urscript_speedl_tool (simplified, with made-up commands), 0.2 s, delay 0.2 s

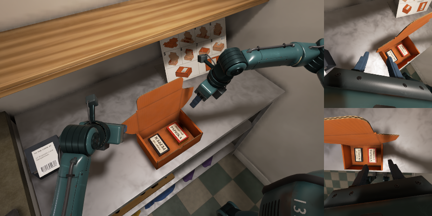R 155 521 452, -24 96 16, 68 5 73, 56. L -130 514 319, 12 77 63, 99 -5 -13, 51. Base. Camera 751, 3 79 62, 100 -4 0

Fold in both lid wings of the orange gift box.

right: speedl(in_tool([0.037, 0.140, 0.038, 0.29, 0.08, -1.08]), a=5)
right: rq_move(142)
left: speedl(in_tool([-0.015, -0.021, 0.061, -0.27, 0.13, 0.31]), a=5)
left: rq_move(149)
set_base([0.000, 0.000, 0.00])
